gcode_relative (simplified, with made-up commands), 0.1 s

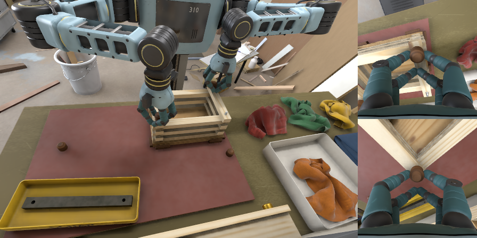R 466 -125 161, 0 0 -100, 64 77 -1, 20, tips 18 -18 130, 19 18 131, -19 6 127, -19 -5 127. L 325 107 161, 1 0 -100, 20 98 0, 19, tips 19 17 131, 19 -18 131, -19 -5 127, -19 6 127. Base. Camera 790 -162 551, -62 20 -76, 17 98 12

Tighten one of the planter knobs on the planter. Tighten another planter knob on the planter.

T1 G91 G1 X-2.5 Y-2.6 Z-0.1 A0.2 B0.3 C-10.4 S4.8
T2 G91 G1 X-1.5 Y-3.1 Z0.0 A0.2 B0.4 C-10.9 S4.0
